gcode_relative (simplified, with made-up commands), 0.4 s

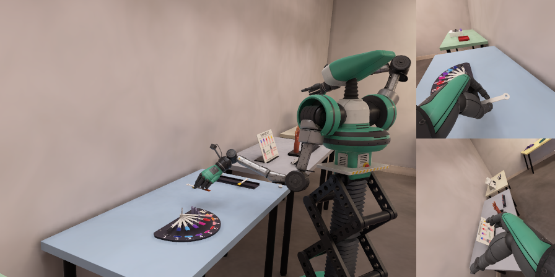R 477 -175 544, 85 40 -34, 38 -92 -12, 96, tips 15 -12 123, 21 106 124, 4 106 125, -13 107 122, -28 104 102. L 353 621 102, 47 32 -83, 48 -87 -6, 1, tips 16 -35 125, 16 -57 126, 6 -44 70, -10 -41 61, -22 -40 56. Base. Camera -1081 1423 677, 84 -50 -20, -50 -86 4

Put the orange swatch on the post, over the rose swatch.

T2 G91 G1 X-93.8 Y57.8 Z0.0 A0.0 B0.3 C28.3 S0.0
